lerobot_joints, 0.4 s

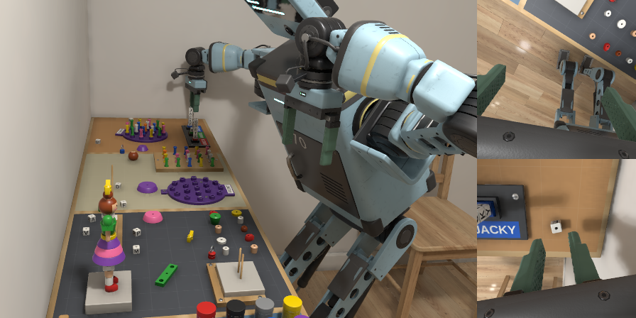R joints 119 127 -94 74 92 -85 -49, 57 -797 67, 0 1 -100, -7 -100 -1, 28. L joints 156 61 -88 132 126 -102 76, 321 244 280, 0 0 -100, 0 -100 0, 110. Torso joints 367. Base. Camera 892 926 576, -49 -80 -35, -86 50 8
{"right_j1.pos": 118.6, "right_j2.pos": 126.9, "right_j3.pos": -94.2, "right_j4.pos": 74.3, "right_j5.pos": 92.5, "right_j6.pos": -85.4, "right_j7.pos": -48.9, "right_grip.pos": 25, "left_j1.pos": 155.7, "left_j2.pos": 60.5, "left_j3.pos": -88.1, "left_j4.pos": 132.4, "left_j5.pos": 125.8, "left_j6.pos": -101.6, "left_j7.pos": 76.0, "left_grip.pos": 100, "t1.pos": 366.6, "forward.pos": 0.0, "left.pos": 0.0, "turn_left.pos": 0.0}

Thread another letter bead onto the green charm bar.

{"right_j1.pos": 120.5, "right_j2.pos": 126.6, "right_j3.pos": -98.9, "right_j4.pos": 73.8, "right_j5.pos": 92.3, "right_j6.pos": -81.9, "right_j7.pos": -48.9, "right_grip.pos": 25, "left_j1.pos": 155.7, "left_j2.pos": 60.5, "left_j3.pos": -88.1, "left_j4.pos": 132.3, "left_j5.pos": 125.8, "left_j6.pos": -101.6, "left_j7.pos": 76.0, "left_grip.pos": 100, "t1.pos": 366.6, "forward.pos": 0.1, "left.pos": -0.1, "turn_left.pos": 0.0}
